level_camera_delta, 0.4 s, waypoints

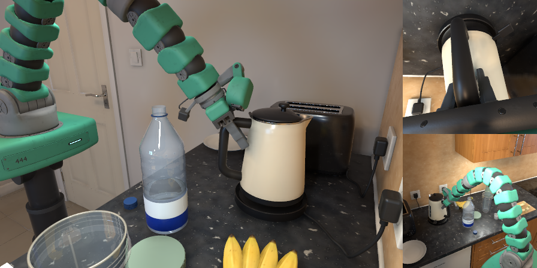R 95 220 569, 57 82 -3, 6 0 100, 24. Camera 385, -1 33 94, 100 2 0

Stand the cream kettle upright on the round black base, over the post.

R499495498500500496476
